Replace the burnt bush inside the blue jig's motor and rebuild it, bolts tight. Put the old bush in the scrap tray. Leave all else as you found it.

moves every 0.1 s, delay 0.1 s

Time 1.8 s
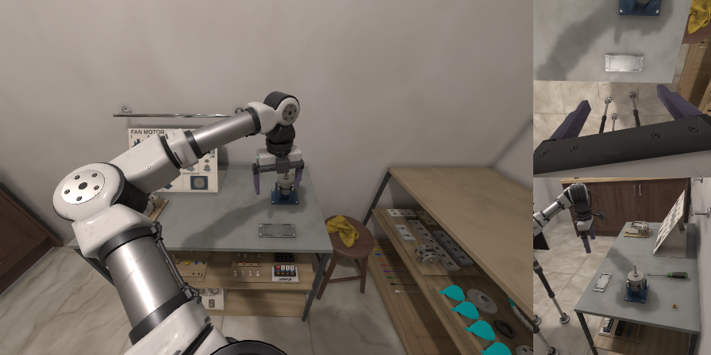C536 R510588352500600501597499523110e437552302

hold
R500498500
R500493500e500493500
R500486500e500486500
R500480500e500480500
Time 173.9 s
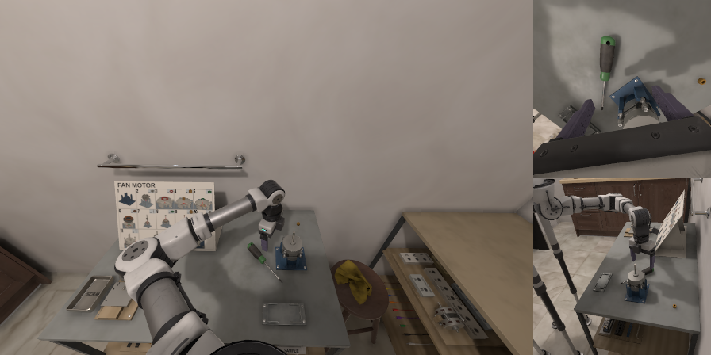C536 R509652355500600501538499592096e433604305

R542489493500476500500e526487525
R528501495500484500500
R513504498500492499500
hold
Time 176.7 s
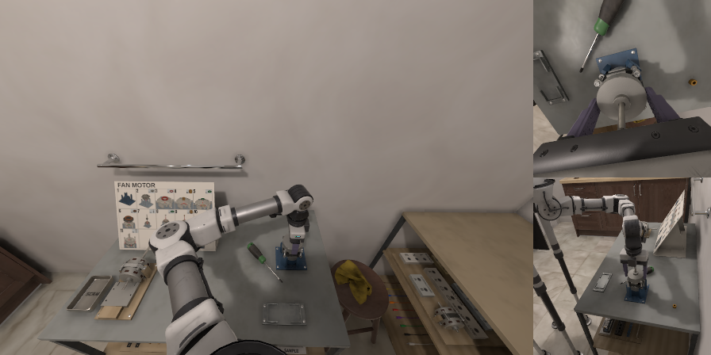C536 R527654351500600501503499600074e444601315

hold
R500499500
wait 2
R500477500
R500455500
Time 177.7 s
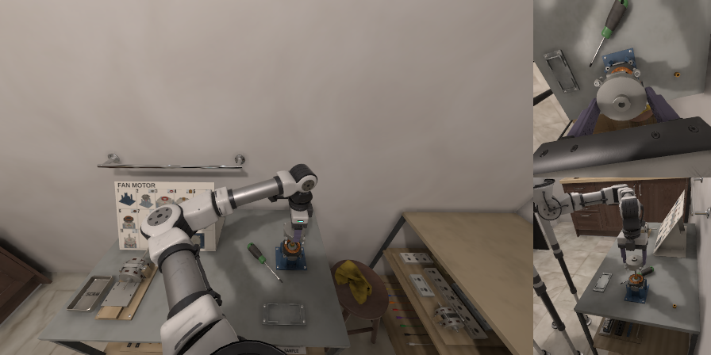C536 R527633351500600501503499600074e443587316

R469505507e477487481
R461522510e475500478
R462529516e480513482
R469530522
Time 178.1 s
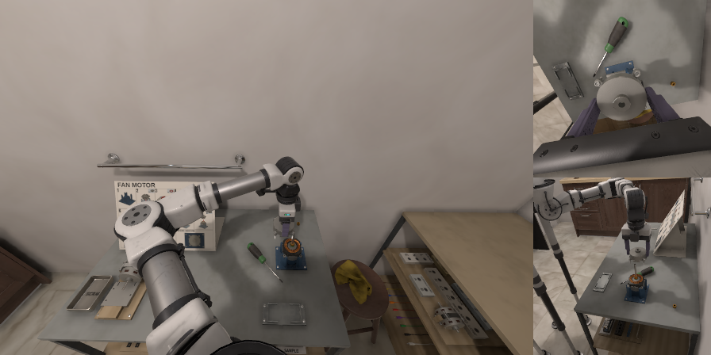C536 R515632354501600501503499600074e435582310

R478531530
R485531537
R491532537
R495534533
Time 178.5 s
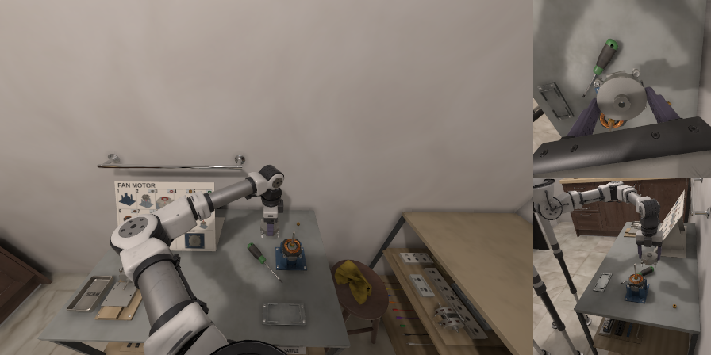C536 R505646366500600500503500600074e434589308

R498536524
R499539515
R500541507
R501541502
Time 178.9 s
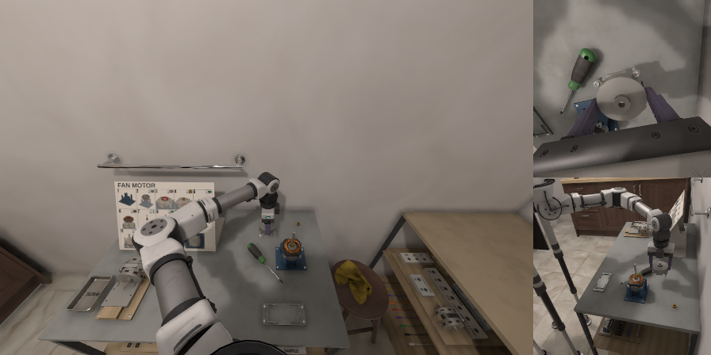C536 R503661376500600500503500600074e439596312

R501534500
R500524500
R500513500
R500505500
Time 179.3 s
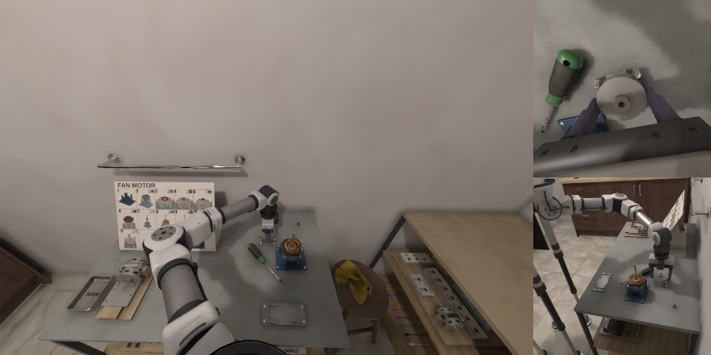C536 R504676377500600500503500600074e441603312

hold
R500500500
R500500500
hold
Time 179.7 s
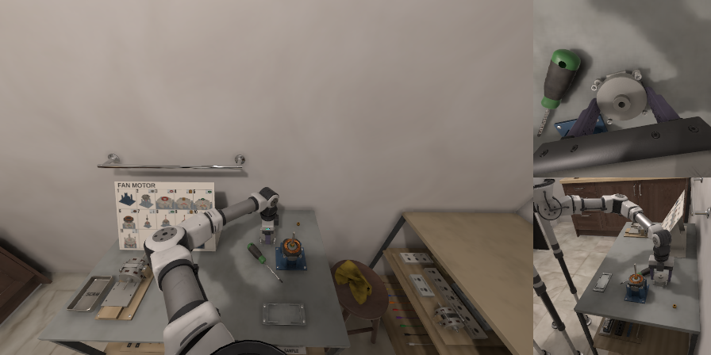C536 R504677377500600501503499600074e441603312

hold
hold
R500500500500500500521
hold
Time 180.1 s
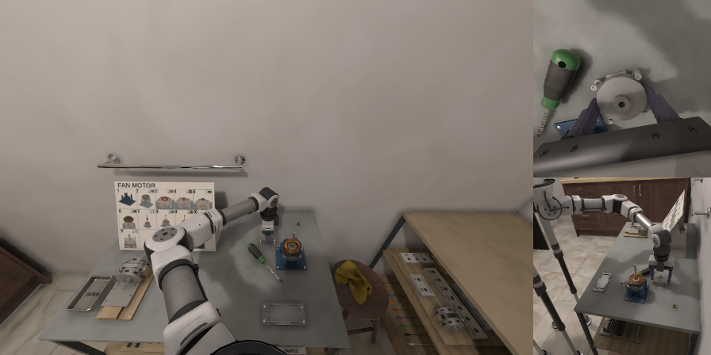C536 R504677377500600501503499600074e441603312

hold
hold
hold
hold
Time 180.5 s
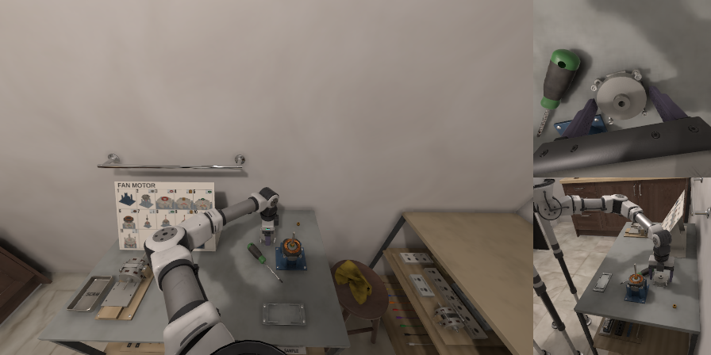C536 R504678377500600501503499600093e441603312

R500488500
R500466500e496487500
R499449500
R500443499
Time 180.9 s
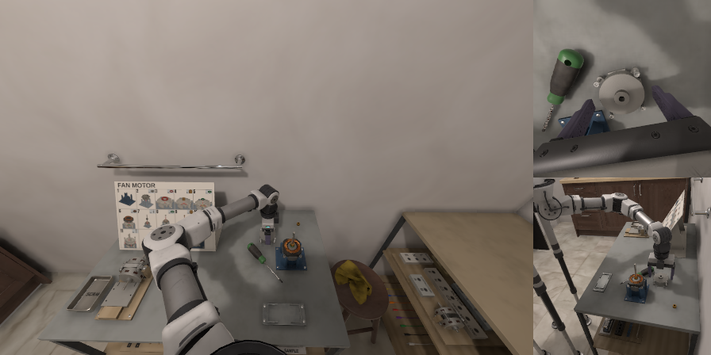C536 R504671377500600501503499600095e440601312

R502444497
R506448493
R511456487500500500460
R517467481500500500460
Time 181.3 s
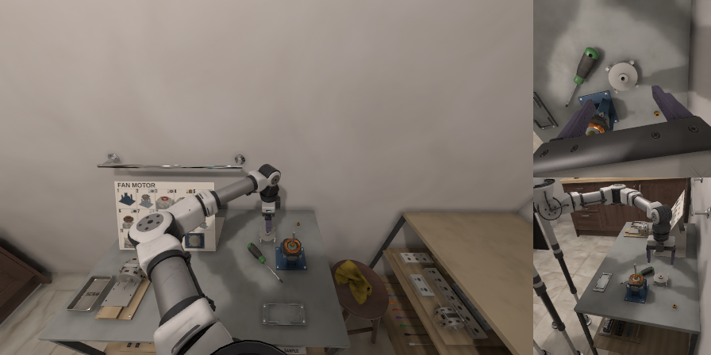C536 R505648375500600501503499600095e438589312

R524476473499500500460
R531481466
R535483462e509494507
R535486462500500500460
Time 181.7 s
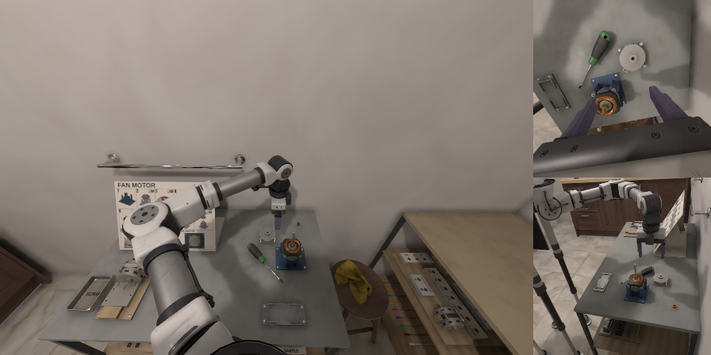C536 R514636364500600501503499600079e439583313

R529496468500500500467
R518512480
R509518491
R503512497
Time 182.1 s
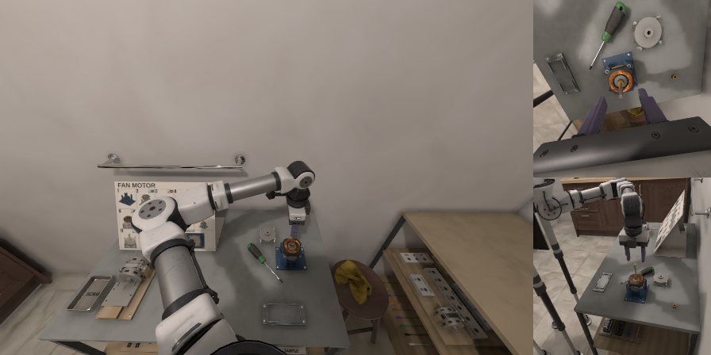C536 R526635352500600502503498600045e442582316

hold
hold
hold
hold
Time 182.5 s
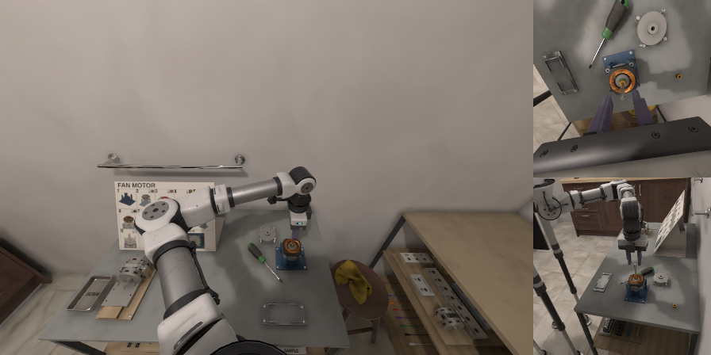C536 R527638351500600501503499600032e442584316

hold
R500510501
R501521501
R501526501
R500523501
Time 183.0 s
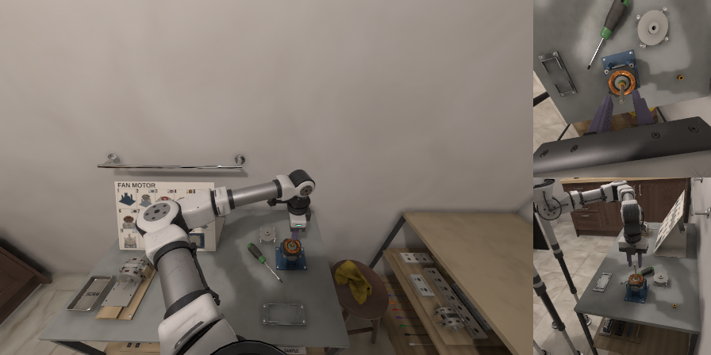C536 R527642351500600501503499600032e443586316

R500515500
R500508500
R500503500
hold
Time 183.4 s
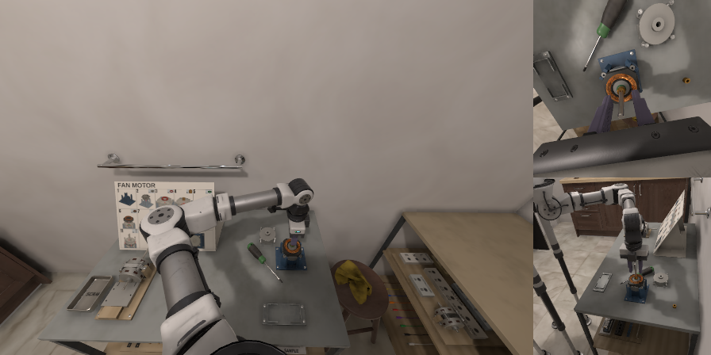C536 R527649351500600501503499600032e443589316

hold
R500500500500500500468
hold
hold
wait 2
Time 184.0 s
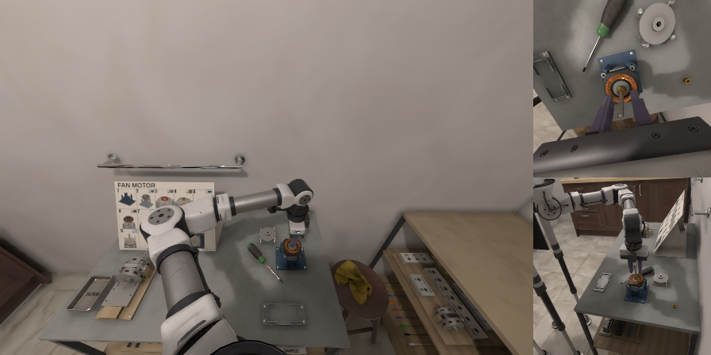C536 R527649351500600501503499600021e443589316

hold
hold
hold
R500497500
R500494500
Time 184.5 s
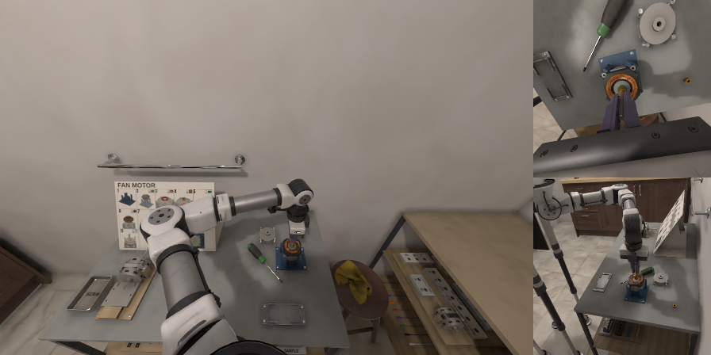C536 R527649351500600501503499600008e443589316

R500485500
R500473500
R500464500
R500462500e502485501
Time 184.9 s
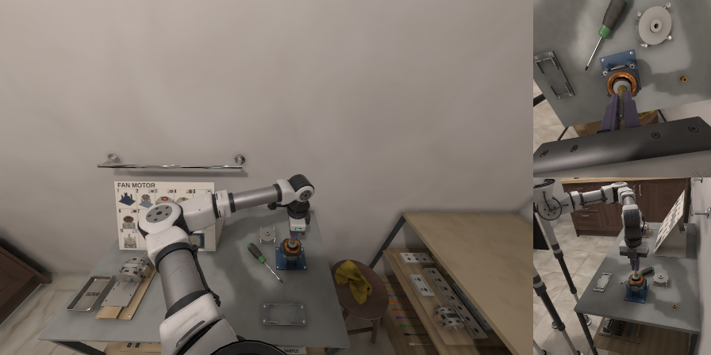C536 R527643351500600501503499600008e443586316

R500463500
R500464500
R500471500
R500485500
